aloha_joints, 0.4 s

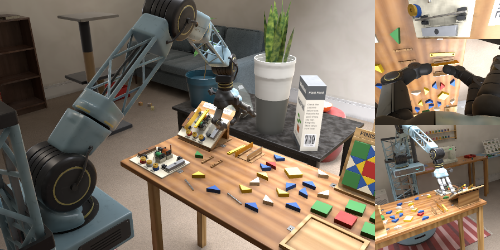R joints -1 46 15 81 -17 48 28, 865 137 127, 13 -1 -99, 98 -12 13, 22, tips 0 -24 158, 30 125 157, 0 22 160, -30 124 157. Torso joints 435. Base. Camera -212 -713 754, 64 65 -41, 71 -71 -2
[-0.021, 0.802, 0.255, 1.411, -0.295, 0.842, 0.497, 0.15, 0.000, -0.024, 0.158, 0.030, 0.125, 0.157, 0.000, 0.022, 0.160, -0.030, 0.124, 0.157, 0.435, 0.000, 0.000, 0.000]

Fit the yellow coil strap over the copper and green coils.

[-0.042, 0.844, 0.201, 1.367, -0.282, 0.832, 0.610, 0.15, 0.000, -0.024, 0.158, 0.030, 0.125, 0.157, 0.000, 0.022, 0.160, -0.030, 0.125, 0.157, 0.435, 0.000, 0.000, 0.000]
